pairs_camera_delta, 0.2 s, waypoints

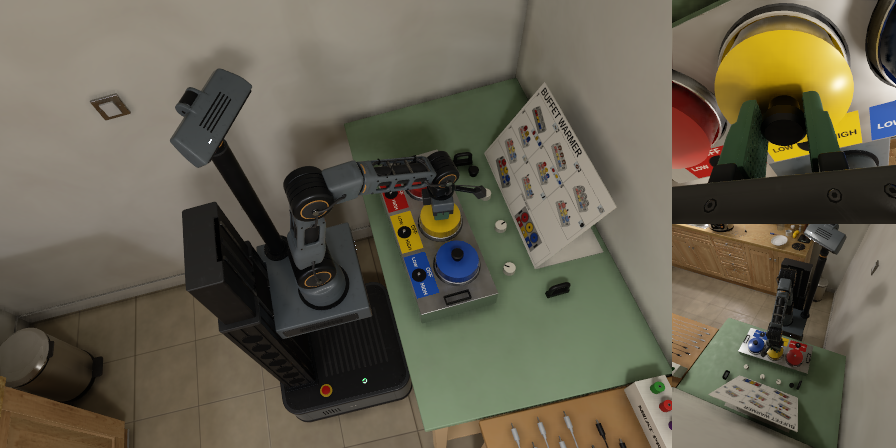R 287 -39 1408, 17 49 86, 5 86 -50, 30. Base. Camera 2240, -17 -49 -86

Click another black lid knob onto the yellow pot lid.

position x=+0 y=+0 z=+1 grip=+14 | base forward=+0 left=+0 turn_left=+0.0
